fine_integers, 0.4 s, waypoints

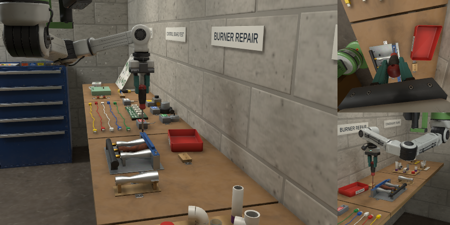R 720 243 240, 0 0 -100, 100 3 0, 31. Base. Camera 476 -1125 481, 25 94 -23, 97 -25 1
72049,24254,23990,21867,22517,-45,3097,0,0,0

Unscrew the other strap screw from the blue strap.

71861,24035,23760,9000,30040,1,20,-7,5,1
